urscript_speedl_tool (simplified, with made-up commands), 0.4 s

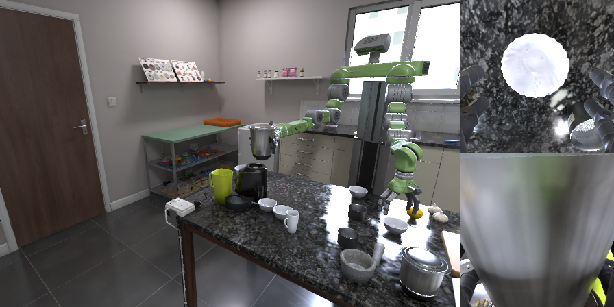R 171 298 1263, -56 9 -83, -83 0 56, 115, tips 18 -65 147, 18 66 148, -18 63 147, -18 -62 147. L 712 525 924, 0 100 0, -100 0 -3, 106, tips 18 61 147, 18 -60 147, -18 -61 147, -18 61 147. Base. Camera 628, 0 27 96, 100 1 0

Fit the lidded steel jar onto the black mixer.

right: speedl(in_tool([-0.023, 0.047, 0.084, -0.10, -0.01, 0.02]), a=5)
right: rq_move(52)
right: set_thumb([0.000, 0.000, 0.000])
right: set_index([0.000, 0.000, 0.000])
right: set_middle([0.000, 0.000, 0.000])
right: set_ring([0.000, 0.000, 0.000])
left: speedl(in_tool([0.000, 0.000, 0.000, 0.00, 0.00, 0.00]), a=5)
left: rq_move(40)
left: set_thumb([0.000, 0.000, 0.000])
left: set_index([0.000, 0.000, 0.000])
left: set_middle([0.000, 0.000, 0.000])
left: set_ring([0.000, 0.000, 0.000])
set_base([0.000, 0.000, 0.000])
